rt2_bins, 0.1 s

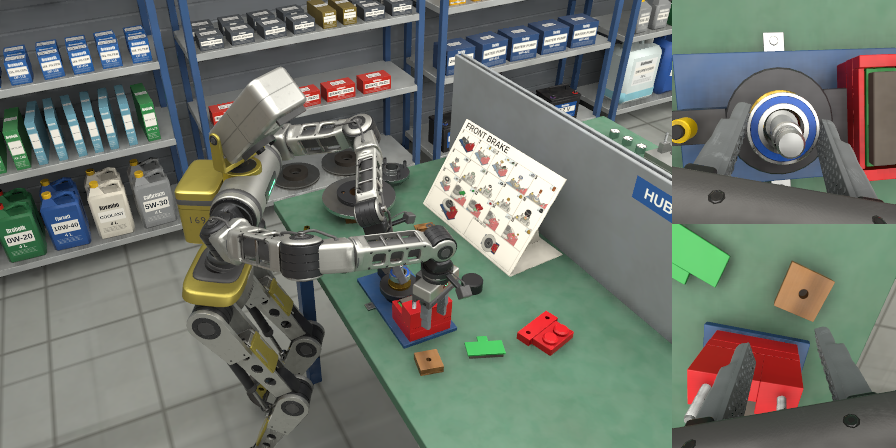R 540 -291 132, 0 0 -100, -57 -82 0, 50. L 452 -89 92, 36 9 -93, 26 -96 0, 54. Base. Camera 508 -1359 1149, -14 80 -58, 99 13 -5

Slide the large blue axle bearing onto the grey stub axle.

0 128 128 128 128 128 128 139 128 128 127 128 128 128 154 128 128 128
